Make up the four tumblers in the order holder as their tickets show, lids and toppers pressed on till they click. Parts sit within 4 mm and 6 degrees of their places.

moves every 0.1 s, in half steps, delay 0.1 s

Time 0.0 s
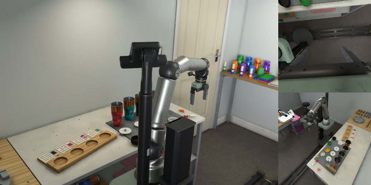C522 R593666628500600500576500565110e537597557

hold
R500496500
R500484500e500484500
R500468500e500466500
R500456500e500458500
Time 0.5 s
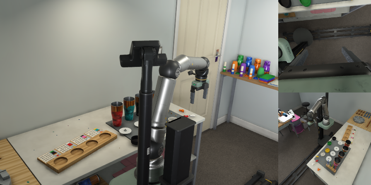C522 R593662628500600500576500565110e537593557

R500450500e500458500
R500452500e500458500
R500456500e500458500
R500460500e500460500
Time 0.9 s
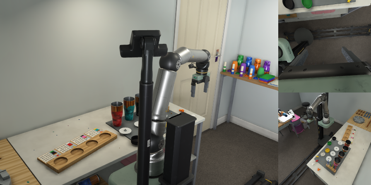C522 R593653628500600500576500565110e537586557

R500460500e500460500
R500462500e500460500
R500464500e500460500
R500472500e500460502
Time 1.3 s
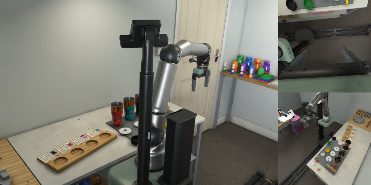C522 R593643628500600500576500565110e537575557

R502484500e500472502
Re502490500
hold
hold
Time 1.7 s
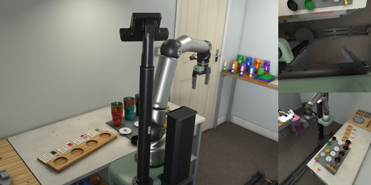C522 R593641628500600500576500565110e537571557

hold
hold
R497506505
R488526523502502500500
R471560549504506501500
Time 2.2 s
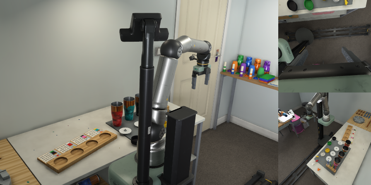C522 R593642629500600500576500565110e537571557

R450594573504510501500
R426624590506512501500
R403648595509514502500
R381662585509518504500
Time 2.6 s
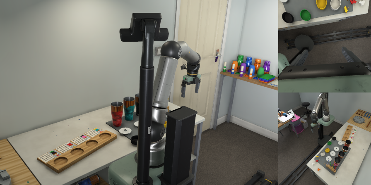C522 R580665645499600504581498559110e539575567

R363668570507520505500
R357664549507522505500
R362650526507522507500
R377628507507518505500
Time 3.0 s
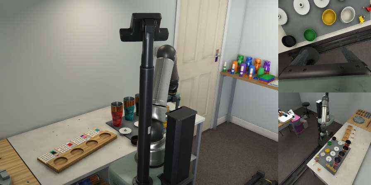C522 R550702659497600509589499545110e535583585

R401600495505514503500
R429570490503512504500
R462538491
R485512497502502502500
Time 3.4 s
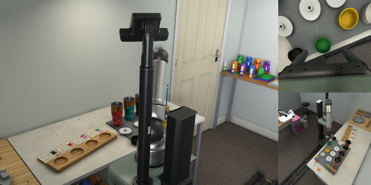C522 R531722658495599513593500536110e527591597

hold
hold
R500500500
R500504500500500500494
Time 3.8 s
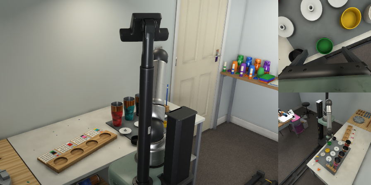C522 R530722658495599513594500535110e527591597

R500524498
R500544498500500500494
R502556500
R502558498
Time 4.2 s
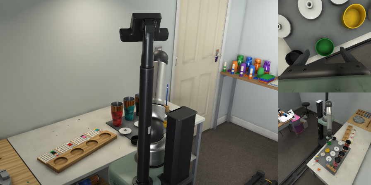C522 R530730658495599513594500535098e529596601

R500550498
R500538500
R500520500
hold
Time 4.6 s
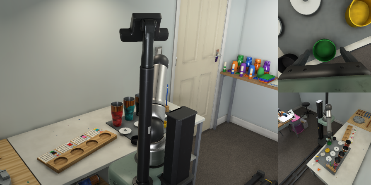C522 R530739657495599513594500535098e530601606

R500500500
R500500500500500500471
hold
hold
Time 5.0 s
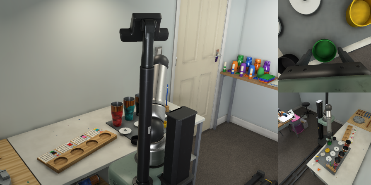C522 R530739657495599513594500535075e530602606

R500500500
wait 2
R493476495
R482452489
R454448473500496500500
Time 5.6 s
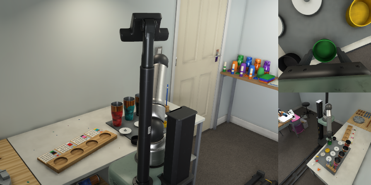C522 R529735657495599514594500535075e529600605

R428460457498494500500
R414474448498490500500
R409486445500488500500
R409494445500488500500
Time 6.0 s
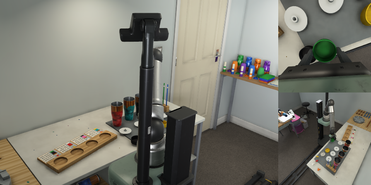C522 R510728646494599513591500542075e517590595

R409496445500490500500
R409498443500490500500
R409498445500490500500
R409498445498490500500
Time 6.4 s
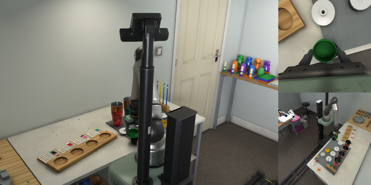C522 R490727633493599513587500549075e504586590

R409496445498490500500
R409498445500490500500
R409498445500490500500
R409498445500490500500
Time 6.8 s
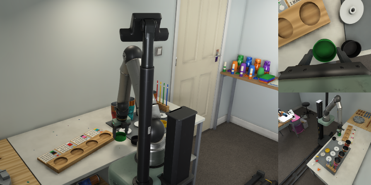C522 R472727623493599512584500555075e493585584

R409498445500490500500
R407498443500488502500
R409498445500490502500
R409496445500490500500
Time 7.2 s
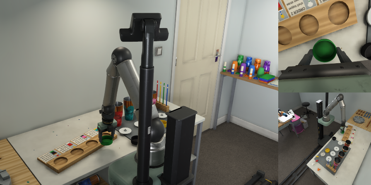C522 R450726609491599511579500562075e477585572

R409498445500490500500
R409498445498490500500
R409498445498490500500
R409498445500490500500
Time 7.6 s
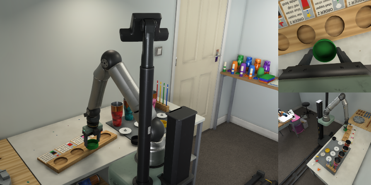C522 R429725596491599510574500568075e466587561

R409498443500490500500
R407498445500488502500
R409500445500488502500
R409502445500488500500
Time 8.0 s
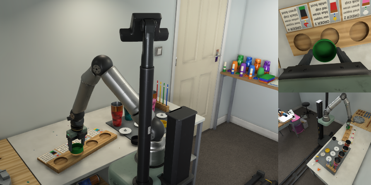C522 R411725586490599509568500573075e459590554

R414504448500488500500
R433510461
R456512472
R479508486
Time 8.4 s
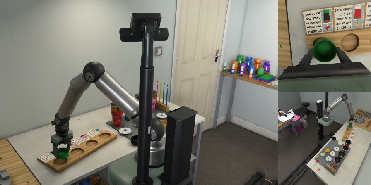C522 R394727575489599509564500577075e449597545

R493502497
hold
R500500500
R502504500
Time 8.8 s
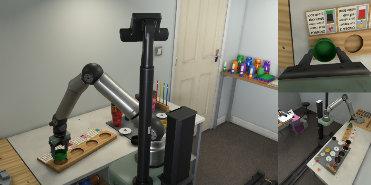C522 R393728574489599509564500577075e449598545

R502518500
R500534500
R500534500
R502526500
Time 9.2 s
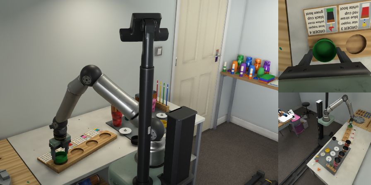C522 R393733574489599509564500577075e447600546

R502522500
R500524500
R500516500
R500504500
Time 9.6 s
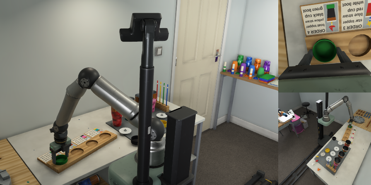C522 R393738574489599509564500577075e444604547

hold
hold
R500502500500500500515
hold
hold
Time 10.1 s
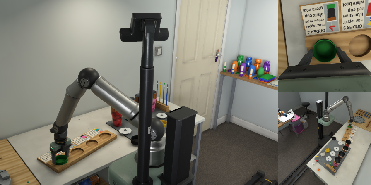C522 R393738574489599509564500577090e444604547

hold
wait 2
R505472503
R512448510
R538446529
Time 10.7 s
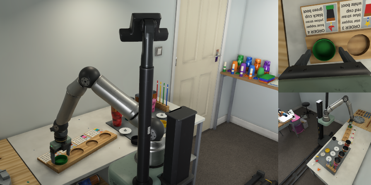C522 R394732575489599509564500577090e447600547

R565460548500504500500
R579474559502510500500
R584484563502516502503
R584492565502516502500
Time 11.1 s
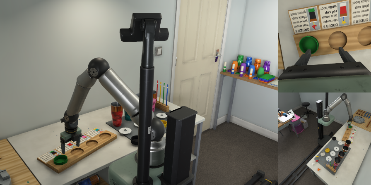C522 R408726585489599510568500574090e455593551

R586494564502514500500
R586496562502514500500
R586498564502514500500
R584500565502512500500
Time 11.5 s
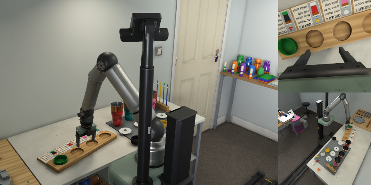C522 R430725602490599513576499564093e466587563

R584500565502512502500
R586500564502512502500
R586500564502512500500
R584500563502512500500
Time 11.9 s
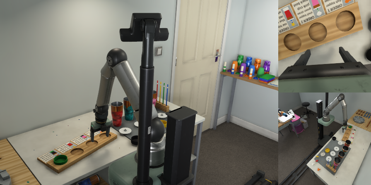C522 R449725616491598516582499557093e477586573

R584500563502512500500
R586498564502512502500
R586498564502514502500
R586500564502514500500
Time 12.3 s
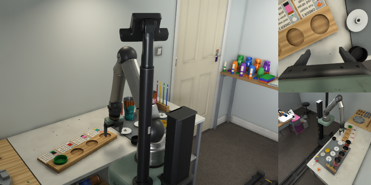C522 R466724628491598518586499550093e487586581

R584500563502512500500
R586500562502512502500
R586500564502512502503
R584500565502512500500
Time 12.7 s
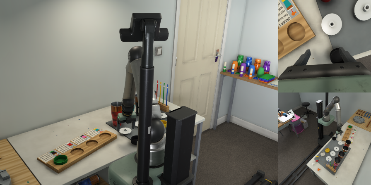C522 R485724642492598520591499541093e500587589

R584500563502512500500
R586498562502512502500e548514525
R586498564502512502500e546518523
R586500564502512500500e548520525
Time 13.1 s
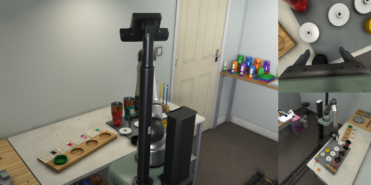C522 R504724656494597522594499533096e511590595

R586500564502512500500e548522525
R584500563502512502500e544524524
R584498563502512502500e544526524
R586498564502514500500
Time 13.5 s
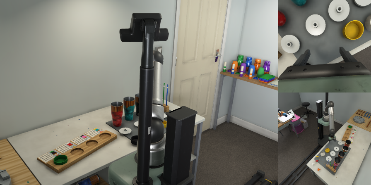C522 R523724670495597523597499524096e522595601

R586500564502514500500
R586500564504512501500
R586500562504512501503
R586500562502514502500
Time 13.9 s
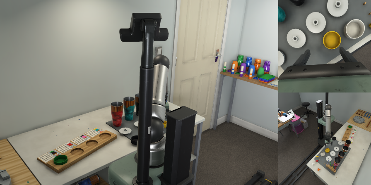C522 R543724685497597526599500514096e531602606

R584502565502516500500
R586504564504516499500
R581508559504512501500
R564512546502506502500
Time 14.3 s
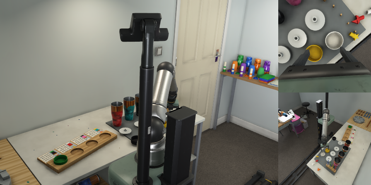C522 R564725700499596527600500502099e541616614

R543512532
R520508516
hold
hold
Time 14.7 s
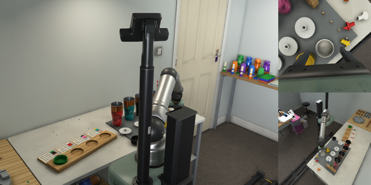C522 R570727704499596528600501501099e545622616

hold
hold
hold
R500516502
R499534504
